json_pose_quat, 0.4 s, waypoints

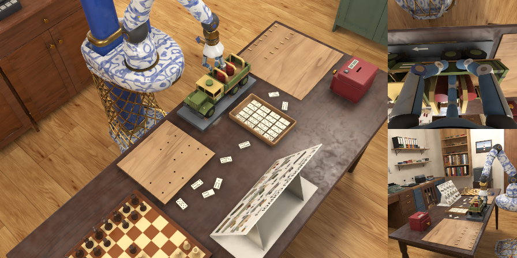R 334 190 121, 7 3 -100, 56 83 6, 22, tips 0 -18 147, 16 9 146, -19 11 147. Base. Camera 1156 -804 1398, -42 42 -80, 76 65 -6
{"arm": {"position": [0.334, 0.190, 0.121], "rotation": [0.029, 0.292, 0.956, 0.022], "gripper": 0.022, "thumb": [0.000, -0.018, 0.147], "index": [0.016, 0.009, 0.146], "middle": [-0.019, 0.011, 0.147]}, "base": [0.000, 0.000, 0.000]}

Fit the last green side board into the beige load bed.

{"arm": {"position": [0.334, 0.190, 0.127], "index": [0.016, 0.009, 0.147], "middle": [-0.016, 0.009, 0.147]}}
